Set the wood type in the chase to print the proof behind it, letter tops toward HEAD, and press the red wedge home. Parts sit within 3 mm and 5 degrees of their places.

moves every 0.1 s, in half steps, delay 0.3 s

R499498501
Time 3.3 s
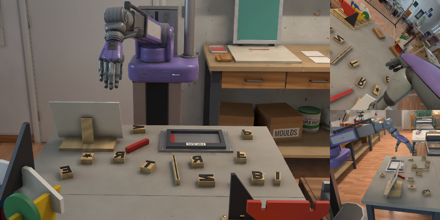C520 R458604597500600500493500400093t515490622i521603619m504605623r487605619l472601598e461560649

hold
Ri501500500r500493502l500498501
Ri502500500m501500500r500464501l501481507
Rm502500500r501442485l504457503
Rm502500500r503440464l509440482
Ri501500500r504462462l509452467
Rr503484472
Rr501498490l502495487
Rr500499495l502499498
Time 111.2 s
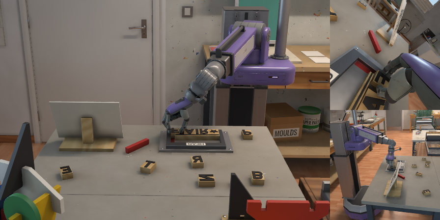C520 R510662628499600502400499504029t516526621i524570623m507570623r492529565l484531557e550607651

Rt500501500i500502500m500502500r500500499
Rt500500499m500502500r500500499
R499498501500500492500i500501500
R494496503496500477500
R492494503496500469500m500501500
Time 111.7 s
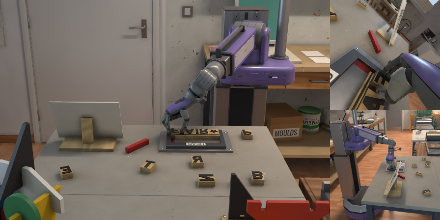C520 R510662628499600502400499504033t516524622i524572623m507572623r493529565l484531557e550607651

R493492502495498468500t500500501i500499500
R500494500498498476500
R510496498498500487500
R520498499t500499500r499500503l500500502
R524500501
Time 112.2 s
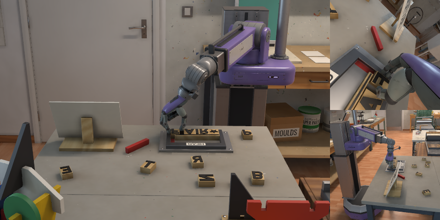C520 R509661628520598499402520503034t516524621i524572623m507573622r493529565l484531557e540603652

R520500502r500500503l500500505
R513500501t500499500i500501500r500501503l500500505
Rl500500502
Rl500500502
hold
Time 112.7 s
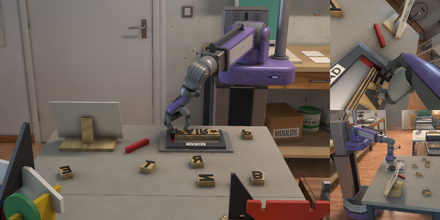C520 R514661628521598499402521504035t515523621i524572623m507573623r492529570l483530561e544602652

Ri500499500
Rm500499500
Ri500498500
R497496500
R494488497i499498500
R488472486501502501500
R482460467502506504500i500501500r500500502l500500502
R465458429500514508500r499501503
R450468398500520511500i500502500m500501500r499501503l500500503
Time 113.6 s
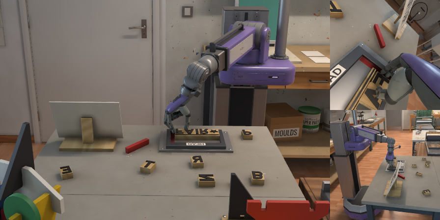C520 R513659627521598499402521504035t515522621i524571623m507573623r492530571l483530562e543602652

R438478376502522516500r499501503
R436486369502522516500r500501503l500501503
R436492366503524517500r500501503
R436496369503524517500l500501503
R441502379502522516500l499502504
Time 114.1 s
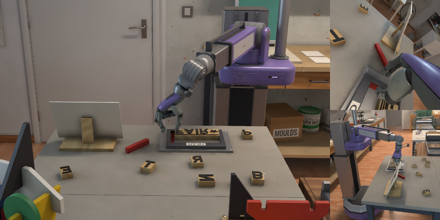C520 R501651603511599499403511519036t515522621i524573623m507574623r491531576l483530566e535597624

R447508393500520514500
R461514419500516511500l500501502
R473516444502510507500
R486510474502504504500
hold
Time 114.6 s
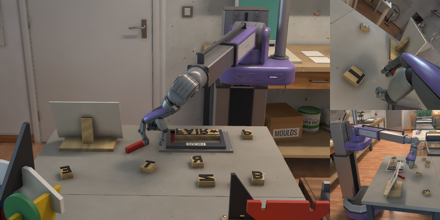C520 R487653575500600500407500537037t516522621i524573623m507574623r491532578l482533570e525601591

R500498500499500501500
hold
hold
B503500500
B512500500
B521501500
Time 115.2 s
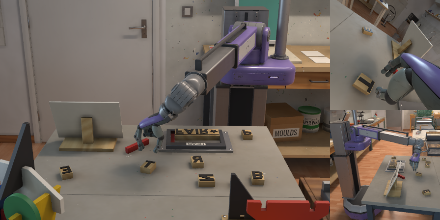C520 R485654571498600501408497539037t516522621i524573623m507574623r491532578l482532570e524603586

B522501500
B513501500
hold
hold
hold
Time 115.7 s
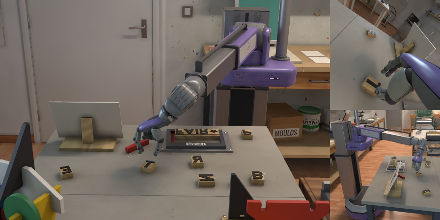C520 R485655563498600501408497538037t516522621i523573623m507574623r491532578l482532570e524603578

hold
hold
hold
hold
R500514503t499496500i500504500m500503500
